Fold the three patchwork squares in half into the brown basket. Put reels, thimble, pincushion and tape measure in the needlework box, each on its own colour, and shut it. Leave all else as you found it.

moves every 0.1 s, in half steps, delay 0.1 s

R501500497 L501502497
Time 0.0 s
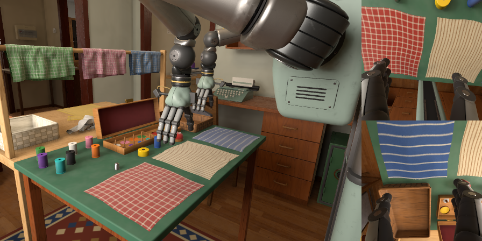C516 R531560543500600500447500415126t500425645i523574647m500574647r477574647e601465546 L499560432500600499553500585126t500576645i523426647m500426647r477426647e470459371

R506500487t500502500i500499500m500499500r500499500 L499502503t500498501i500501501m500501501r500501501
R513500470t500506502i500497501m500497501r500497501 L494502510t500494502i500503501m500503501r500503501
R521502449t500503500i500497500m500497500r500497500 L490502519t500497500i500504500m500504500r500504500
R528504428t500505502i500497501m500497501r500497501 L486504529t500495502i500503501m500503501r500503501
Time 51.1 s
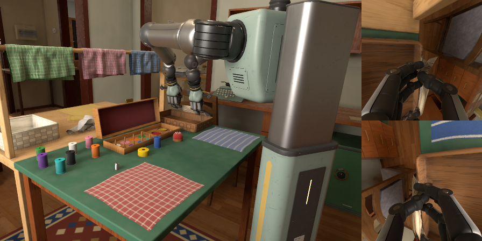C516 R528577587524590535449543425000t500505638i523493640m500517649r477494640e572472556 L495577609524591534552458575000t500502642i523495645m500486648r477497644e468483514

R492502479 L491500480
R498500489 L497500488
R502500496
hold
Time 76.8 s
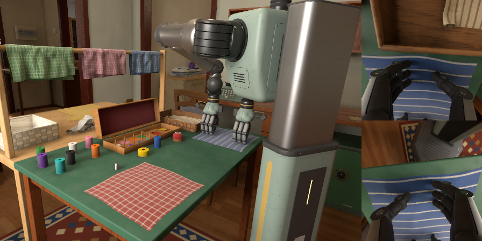C516 R574592517499600500441500419041t500469644i523530646m500529646r477530646e604491576 L540593543499600498559502581042t500530644i523470646m500470647r477471646e481482523

Rt500519494i500489498m500491498r500489498 Lt500482495i500512498m500512497r500509498
Rt500494502i500499501m500502501r500499501 Lt500489497m500511498r500507499
Lt500496500i500505500m500508499r500504500
Lt500502502m500503501r500501501
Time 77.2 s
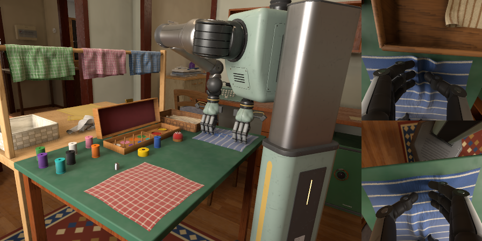C516 R574592517499600500441499419025t500481642i523523645m500523646r477526646e604492576 L539593543499600498559503581015t500513640i523478645m500481644r477481644e482483524

Ri500504501 Lt500505503i500503501m500500501
Ri500504501m500503501 Lt500505503
Rt500497501i500505501 Lt500510503i500498501m500494501r500495501
R502502499500500500500t500497501 L500502500500500500500t500511502i500495501m500490501r500493501
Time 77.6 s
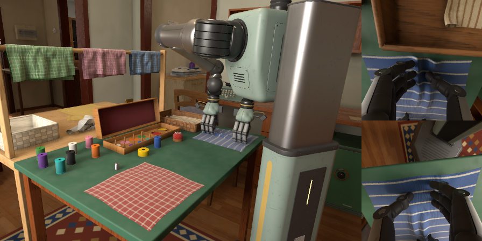C516 R574592517499600500441499419034t500473644i523525646m500525646r477528647e604492576 L540593543498600498559503581020t500518643i523477646m500481646r477480646e482483524

Rt500497501i500505501 Lt500511501i500494501m500492501
Rm500502500 Lt500511502m500496501
Rt500497501m500501500 Lt500510501i500495501
hold
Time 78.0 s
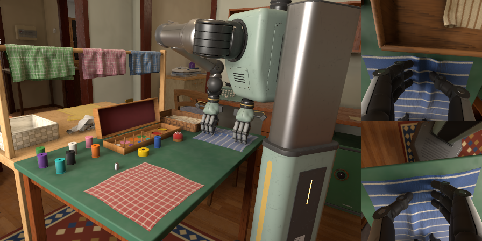C516 R574591517498600500441499419037t500472645i523528647m500527647r477527647e605492576 L540593543498600498559503581034t500525644i523474646m500474647r477474646e482482524

L501504497t500508501
Rm500499500 Li500497501
Ri500501501
Lt500503501
Ri500500501 Lt500503502
R500506500i500501500 L501506497t500502502m500499500
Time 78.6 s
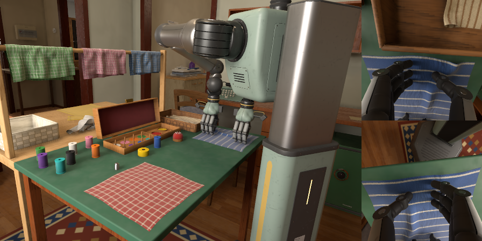C516 R574591517499600500441499419037t500471645i523528647m500527647r477527647e604491576 L540593543498600498559502581039t500531645i523473647m500474647r477474646e482482524

Rt500498500i500500499 L501508497i500498501
R502508499499500498500 L501510497t500501501
hold
R502508499i500499500 Li500499500
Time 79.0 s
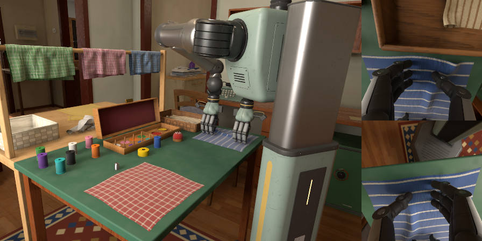C516 R574591517499600499441499419037t500471645i523528646m500526647r477527647e604491576 L540592543499600499559502581039t500530645i523472647m500473647r477474646e482482524

Lm500501500
Lt500501500i500500501
Ri500500501 Lt500500501i500501500
Rt500503500i500497500m500498500r500498500 Lt500497500i500504500m500503500r500502501
Rt500508498i500496499m500495499r500495499 Lt500491498i500505499m500504499r500504500
Rt500516495i500492498m500491498r500491498 Lt500482495i500510498m500509498r500508498
Rt500522492i500489497m500488497r500488497 Lt500477492i500513497m500511497r500510497
Rt500517495i500491498r500488498 Lt500483494
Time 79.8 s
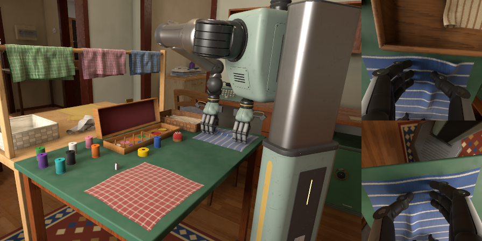C516 R574592516499600499441499419022t500480642i523522645m500520645r477525646e605492576 L539593543498600498559503581023t500520643i523474646m500480646r477479646e482483524

Rt500491504i500504502m500506502r500501501 Lt500494499i500510499m500504500r500504500
Rr500505502 L505508501501502497500t500502502m500500501r500501501
Rt500488505i500504502m500505502r500504502 Lt500505503i500507500r500499501
Ri500503501m500503501r500503502 Lt500506503i500506500m500498501r500498501
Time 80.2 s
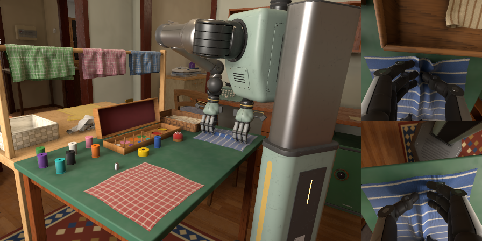C516 R574592517499600499441499419019t500482643i523519645m500519646r477521645e605492576 L539593542498600498559503581008t500510640i523476646m500485645r477485645e482483524

Rt500495502i500503501m500503501 Lt500509503i500504500m500495501r500496501
Rt500494502 Lt500510503i500502501m500494502r500495502
Rt500493502i500503501r500504502 Lm500495501r500495501
Rt500493502m500503501 Lt500508502i500503501r500495501
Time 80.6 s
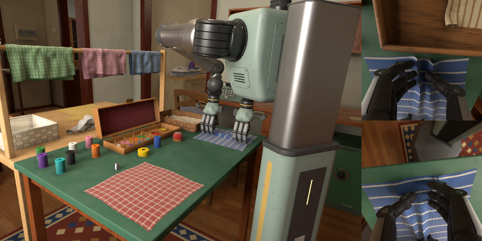C516 R574592517499600499441499419023t500480644i523521646m500521646r477520646e605492576 L539593542498600498559503581018t500517643i523476646m500481646r477482646e482482524

Rt500497502i500500501m500499501r500500501 Lt500503501i500501500m500499500r500499500
Rt500502500i500499500m500498500r500499500 Lt500497499i500503499m500503499r500503499
Rt500509498i500495499m500495499r500495499 Lt500490497i500507498m500507498r500507498
Rt500514495i500492498m500492498r500492498 Lt500484494i500510498m500510497r500511497
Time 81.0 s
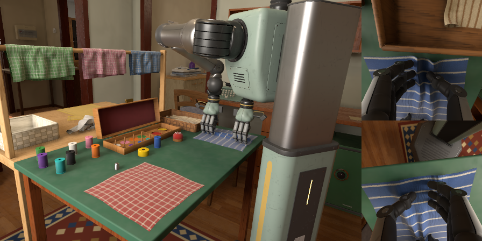C516 R574591517499600499441499419023t500480644i523521646m500521647r477520646e605492576 L539593543498600498559503581020t500518643i523475646m500480646r477480646e482482524

Rt500515494i500491497m500491497r500491497 Lt500484494i500511498m500510498
Rt500513494i500491497m500490497r500490497 Li500511498m500507498r500508498
Rt500491504i500503501m500502501r500501501 Lt500493498i500512498m500505499r500505499
Ri500505503r500504503 Lt500497500i500510499m500505499r500503500
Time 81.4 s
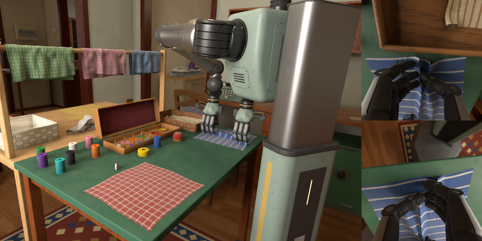C516 R574592517499600499441499419000t500495639i523511644m500511644r477513644e605492576 L539593542498600498559503581000t500505639i523480645m500487644r477490643e482483524

Rr500505503 L503506501t500501501i500506500m500503500r500500501
Ri500504502m500504502r500505503 Lt500503502i500501501r500499502
Rt500495502r500506503 Lt500504503i500499501m500502501r500498502
Rt500495502i500504502m500503502 Lt500505503i500498501m500501501r500497501
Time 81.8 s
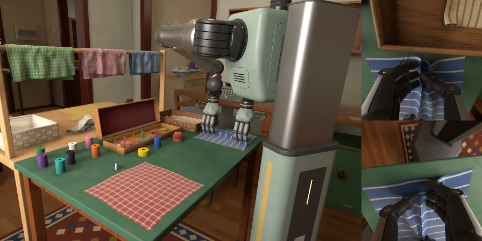C516 R574592517499600499441499419014t500484644i523515646m500516646r477514646e605492576 L540593543498600498559503581002t500507641i523484645m500487645r477491645e482483524

Rt500495502i500504502r500507503 Lt500505503r500498501
Ri500504501r500507502 Lr500498501
Rt500495501i500505501m500503501r500508502 Lt500504502m500500501
Rm500504501 Lr500498501
Rt500494501r500508502 Lt500504502i500499501
hold
Rt500495502r500508502 Li500502501
Rm500504501 Lt500504502
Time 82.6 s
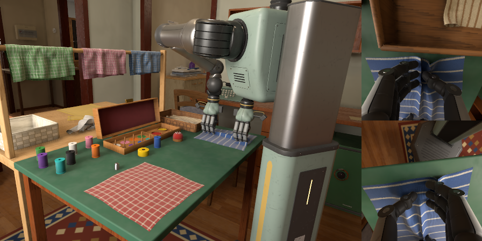C516 R574591517499600499441499419017t500481644i523517646m500516646r477516646e605492576 L540593543499600498559502581005t500510643i523484645m500487646r477489646e482483524

Rr500508502 Li500503501
Ri500503501m500504501 Lt500502502i500498501m500499501
Lt500498500i500501500m500501500r500501500
Lt500495498i500502499m500503499r500503499
Ri500502501 Lt500493497i500504499m500505499r500505499
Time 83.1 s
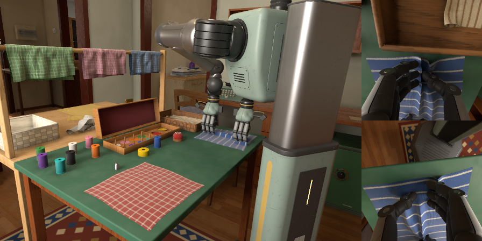C516 R574591517499600500441499419019t500481645i523518647m500518647r477518647e605491576 L540593543498600498559502581004t500510644i523485646m500487646r477489646e482482524

Rm500502501r500505502 Li500504499
Lt500495498m500504499r500504499
Rt500497502i500502501 Lt500495498
Rr500505502
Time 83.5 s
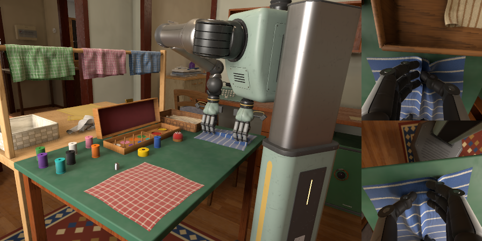C516 R574591517499600500441499419019t500481645i523518647m500518647r477518647e605491576 L539593543498600498559503581000t500506642i523486645m500488645r477493645e482483524

Ri500501501r500504502 Lm500505499
Rt500497501m500501500r500504501
hold
Ri500501500r500504501
R501504497m500499500r500503501
R501498497
R499492498t500498500
R499488498r500501500
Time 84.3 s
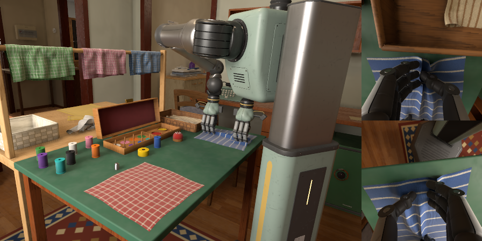C516 R574591517500600499441499419021t500479646i523518647m500518647r477520648e604491576 L539593543498600498559503581000t500506642i523486645m500488645r477493645e482483524

R500492500t500501499r500498499
R498496501t500500499m500501499 Li500503500
Rt500497499i500503499m500504499r500502499
R498502501t500499500i500501500m500502500r500500499
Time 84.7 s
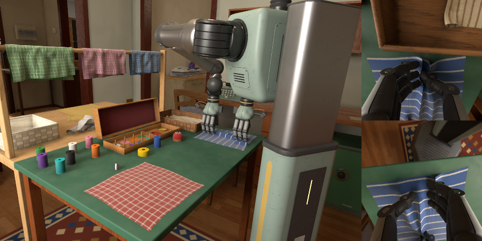C516 R574589517499600499441499419021t500479645i523518647m500518647r477519647e605489576 L539593543498600498559503581000t500506642i523487645m500488646r477493645e482483524

R498502501t500496500i500504500m500504500r500504500
R498502501t500498500i500502500r500502500
R498502501t500495500i500505500m500505500r500505500
R498502501t500499500i500502500m500502500r500501500
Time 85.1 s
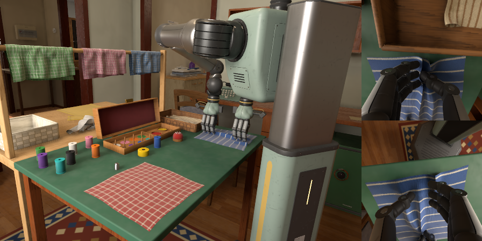C516 R573589517500600499441499419028t500476645i523522647m500522646r477522647e605489576 L539593543498600498559503581000t500506642i523487645m500488646r477493645e482483524

R498502501t500496500i500504500m500504500r500504500
Rt500498500i500502500m500502500r500502500
R500504500t500495500i500505500m500505500r500505500
R500506500t500493500i500507500m500507500r500507500
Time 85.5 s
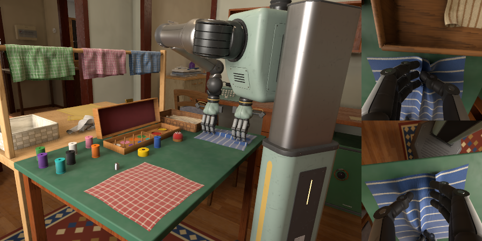C516 R573589518500600499441499419035t500473645i523525647m500526646r477526647e605489576 L539593543498600498559503581000t500506642i523487645m500488646r477493645e482483524

R500514500t500490500i500509500m500509500r500509500
R499520498r500507500
R499518498t500495500
R500512500
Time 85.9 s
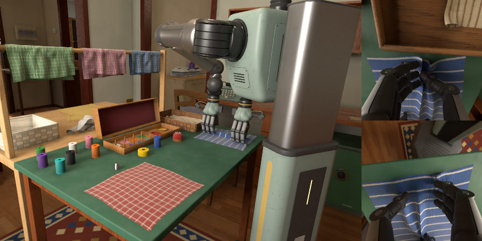C516 R573591518500600499441499419052t500464645i523534647m500534646r477534647e605491576 L539593543498600498559503581000t500506642i523487645m500488646r477493645e482483524

R500510500i500502500 Li500503499r500501500
Rt500498500r500502500
Ri500503500
Rm500501500r500503500
Rt500497500i500503500 Lt500495498
Ri500503500
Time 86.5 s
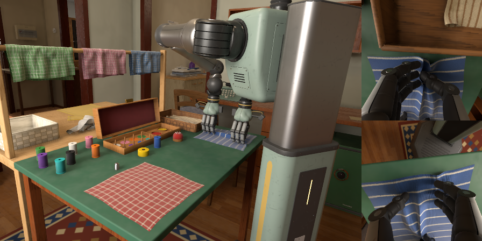C516 R573592518500600499441499419053t500464644i523534646m500535646r477534646e605492576 L540593543499600498559503580000t500506642i523489645m500488645r477493645e482483524

R500508500r500503501
R500504500t500496501i500504501 Lr500502499
R500500500m500502501
R500496500498500501500m500501501r500503501
R500494500t500499500i500500499 Lr500501500
R503496505t500502500i500499500m500499500r500499500
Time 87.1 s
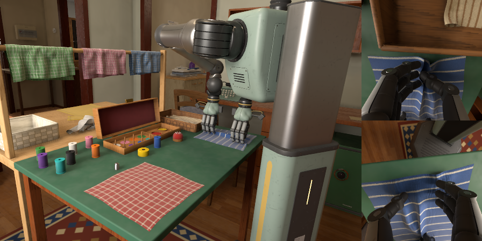C516 R573591518499600498441498419058t500461645i523538647m500536647r477537647e606491577 L540593543499600498559503580000t500505642i523489645m500488645r477494644e482483524

R506500510t500507499i500496499m500496499r500496499
R505506509t500502500i500498500m500499499r500498499
R504510502i500499500 Li500501500
R502512499t500498500r500501500
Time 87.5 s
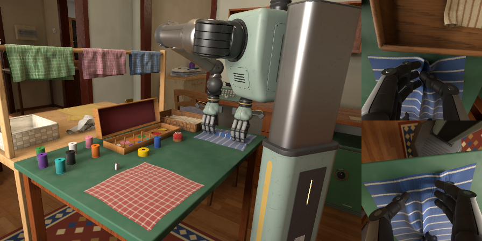C516 R573591520499600498441498419052t500464645i523535646m500534646r477535646e608491577 L540593543499600498559503580000t500505642i523489645m500487645r477494645e482483524

R502512499
Lm500506499
hold
Rt500498501
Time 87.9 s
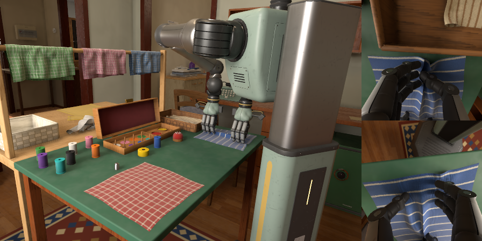C516 R573592520499600499441499419053t500464644i523536646m500535646r477535646e608491577 L540593543499600498559502580000t500505642i523489645m500488645r477494645e482483524

hold
Rt500500501i500498500m500498500r500498500
Rt500504500
Rt500511498i500494499m500494499r500494499
Rt500519496i500490499m500491499r500490499
Rt500522494i500488498m500490498r500488498
Rt500524493i500487498m500488498r500485498
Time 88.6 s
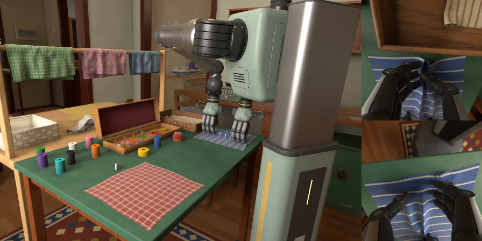C516 R574592520499600499441499419043t500469643i523531646m500530646r477532646e608491577 L540593543499600498559503580000t500506642i523489645m500488645r477494645e482483524

Rt500512497
R503506501t500485505i500505501m500506502r500501501
R503506501t500479506i500511502m500511502r500507502
Rt500486505i500505502m500505502r500503502
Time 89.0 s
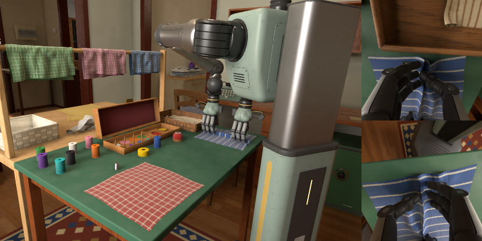C516 R573592520499600498441498419017t500486640i523521645m500521644r477524645e609492577 L540593543499600498559503580000t500506642i523489645m500488645r477494645e482483524

Rt500490503i500504502m500505502r500505503
Rt500494502i500500501m500500501r500501501
Rt500499501r500501500
Rt500505500i500497500m500497500r500498500
Rt500512497i500493498m500493498r500494498
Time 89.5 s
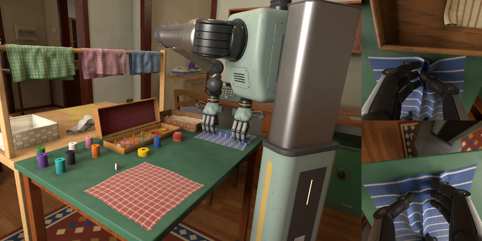C516 R573592520499600498441498419032t500476643i523526646m500526646r477526646e609492577 L540593543499600498559503580000t500506642i523489645m500488646r477494645e482483524

Rt500519493i500489497m500489497r500489497
Rt500517494
Rt500490504i500503502m500502502r500503502
Rt500484506
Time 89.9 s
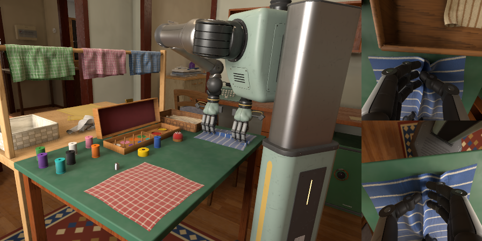C516 R573592520499600498441498419011t500491639i523517644m500520644r477516644e608492577 L540593543499600498559503580000t500506642i523489645m500488646r477494645e482483524

Rt500486505i500504502m500502503r500505502
Ri500503502r500503502
Rt500498502i500500501r500501501
Rt500497502i500501501m500501501r500501501
Rt500507498i500496499m500496499r500497499
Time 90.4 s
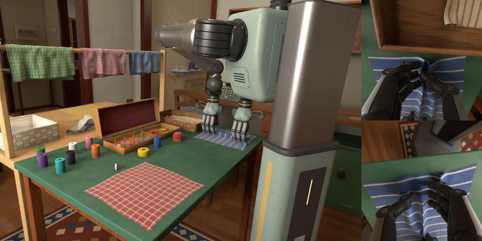C516 R573592520499600498441498419022t500480644i523520646m500520646r477520646e609492577 L540593543499600498559503580000t500506642i523489645m500488646r477494645e482483524

Rt500515494i500491497m500491497r500492497
Rt500516494i500490497m500490497r500491497
Rt500510497i500493498m500492498r500494499
Rt500501501i500498500m500495500r500498501
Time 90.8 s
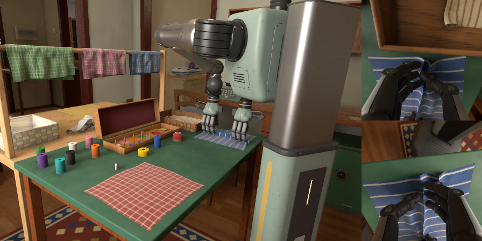C516 R573592519499600498441498419003t500494639i523512644m500515645r477512644e609492577 L540593543499600498559503580000t500506642i523489645m500488646r477494645e482483524

Rt500496503m500497501r500501502
Rt500495503i500501501m500498501
Rt500494503i500502502r500502501
Rm500499501r500502501
Rt500496502
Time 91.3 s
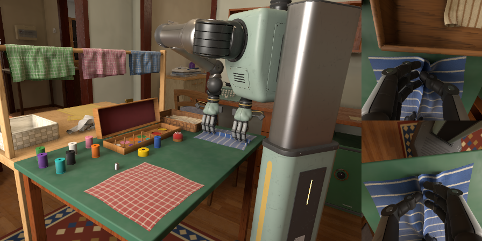C516 R573592520499600498441498419007t500490642i523513645m500515645r477512645e609492577 L540593543499600498559503580000t500506642i523489645m500488646r477494645e482483524

Rr500502501
hold
Rt500497501i500502501m500500501r500502501
R503510501t500496502i500503501m500501501r500503501
Rt500495502i500504501r500504501
R502512499t500494502m500502501
Rt500493502i500504501r500504501
Rt500492502i500505501m500503501r500504501
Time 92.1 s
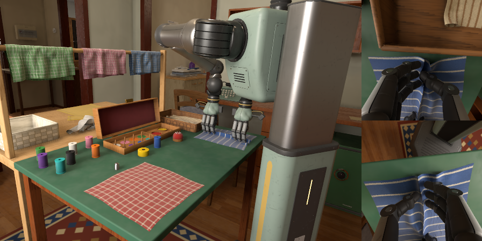C516 R573592520499600498441498419010t500487643i523513646m500515646r477514646e609492577 L540593543499600498559503580000t500506642i523489645m500488646r477494645e482483524

Rt500491502i500506501r500505501
Rt500490503r500506502
Rt500490503i500506502m500504502r500506502
Rt500489503m500505502r500506502
Rt500496502i500500501m500501501r500501501
Rt500501500
Rt500506498i500498499m500497499r500498499
Rt500510497i500496499m500495499r500496499
hold
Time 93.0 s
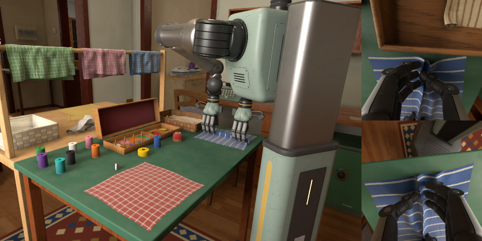C516 R573592519499600498441498419012t500485643i523515646m500515646r477514646e608492577 L540593543499600498559503580000t500506642i523489645m500488646r477494645e482483524

Ri500496499
Rt500504498i500496499m500496499r500496499
Rt500503499
Ri500497500m500496500 Li500501500
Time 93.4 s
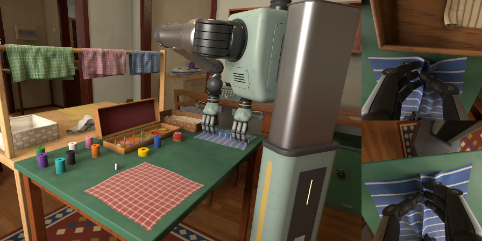C516 R573592519498600498441497419001t500494641i523512645m500512645r477512645e608492577 L540593543499600498559502580000t500506642i523489645m500488646r477494645e482483524

Rt500502500r500496500
Rm500495500 Lr500501500
Rt500503500i500498500r500497500
Rt500503499m500494499
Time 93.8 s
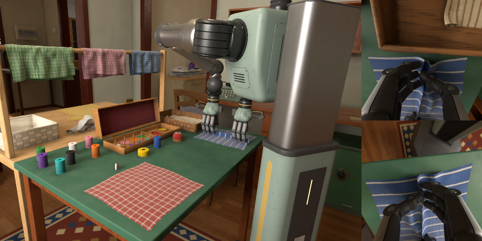C516 R573592519498600498441497419000t500495641i523510645m500513645r477509645e609492577 L540593543499600498559502580000t500506642i523490645m500488646r477494645e482483524

Ri500498499r500497499
Rt500504499m500493499
Ri500498500
Rr500498500
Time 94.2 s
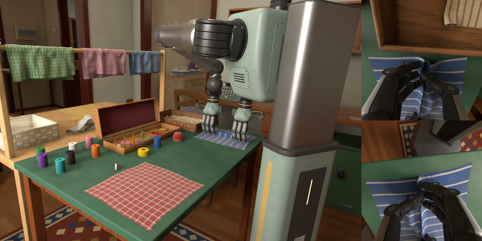C516 R573592519498600498441497419000t500496641i523507645m500513645r477507644e609492577 L540593543499600498559502580000t500506642i523490645m500488646r477494645e482483524

Rm500492499
R504512502r500498500
Rt500504498i500498499r500498499
Rm500491498r500498499 L502506499
R504508502 L502504499
R504502502 L502500499t500495498
R504496502 L502494499
R503488501t500505498 L501488497i500501500m500506499
R501482497r500499500 L501484495t500495498r500501500
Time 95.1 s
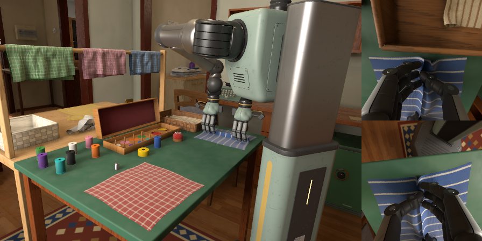C516 R573591520499600498441498419000t500495642i523506644m500512646r477505644e609491577 L540592543499600498559502580000t500505642i523490645m500488646r477495645e482482523

R498482497 L501484497i500501500m500506498
R499484498i500499500r500499500 L501484497m500507498
R498484501502500499500r500499500 L500484500502498499500t500495498i500501500r500501500
R498484501502498499500 L498484501
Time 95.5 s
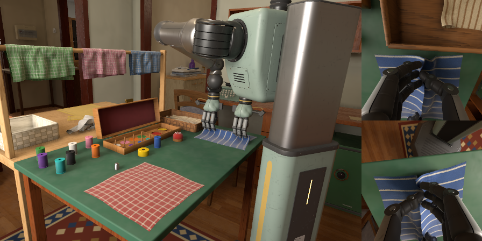C516 R573587520499600498441498419000t500495642i523505644m500512646r477505644e608488577 L540588542499600498559502580000t500505642i523491645m500488646r477496645e481480523

R498486501503496498500t500506497 L497484502502496499500i500501500
R498490501m500491497r500499500e495474499 L497488502502496499500t500494498
R497492499e500478500 L498492501502498499500r500501500
Li500501500m500508498
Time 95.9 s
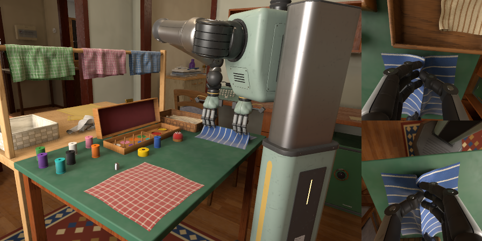C516 R573584521500600500443500418000t500495642i523505644m500512646r477504644e607484577 L539585543500600499557501582000t500504643i523492645m500488647r477496645e479477522

R502502499 Lt500494497
Li500501500r500501499
Li500501500m500509497
Lt500493497r500501500
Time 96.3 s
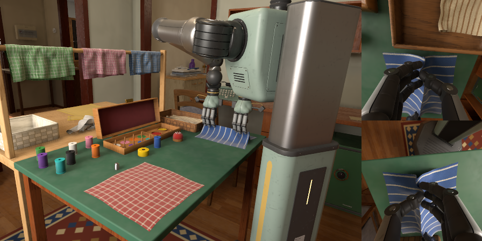C516 R572583521500600500443500418000t500495642i523505644m500512647r477504644e607483577 L539584543500600500557500582000t500504643i523493645m500488647r477497644e479477521

hold
hold
R501504497 Li500501500r500501500
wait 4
R500496500 L500494500
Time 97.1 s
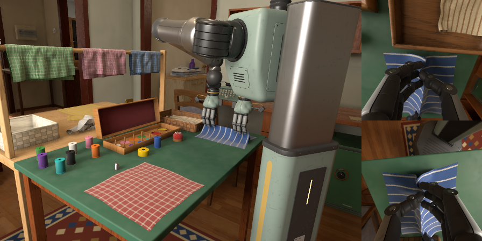C516 R572583521500600500443500418000t500495642i523505644m500512647r477504644e606483577 L539584543500600500557500582000t500504643i523494645m500488647r477498645e479477521

R499488503 L500484504
R501478509e513456499 L502476508m500510497
R501472513e517438497 L503468512
R502470515e524446498 L505466516
